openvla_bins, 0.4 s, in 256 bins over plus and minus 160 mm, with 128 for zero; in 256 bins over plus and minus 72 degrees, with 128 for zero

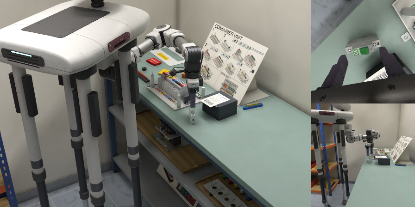R 160 -13 1967, 3 87 50, -4 -50 87, 61. Base. Camera 1077, -3 -87 -50

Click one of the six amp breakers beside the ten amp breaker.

127 136 132 128 128 128 142 128 128 128
